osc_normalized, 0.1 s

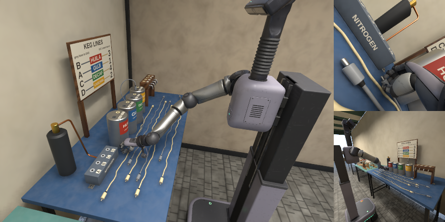R 630 7 15, 40 -11 -91, 92 4 39, 9, tips 11 30 103, 20 51 105, 5 52 105, -8 35 51. Base. Camera 283 749 726, 14 -86 -48, -98 -19 5

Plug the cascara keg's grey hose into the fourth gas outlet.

[-0.008, 0.025, 0.003, 0.005, 0.004, -0.021, 1.00, 0.000, 0.000, 0.000, 0.000, 0.000, 0.000, 0.000, 0.000, 0.000, 0.000, 0.000, 0.000, 0.000, 0.000, 0.000]
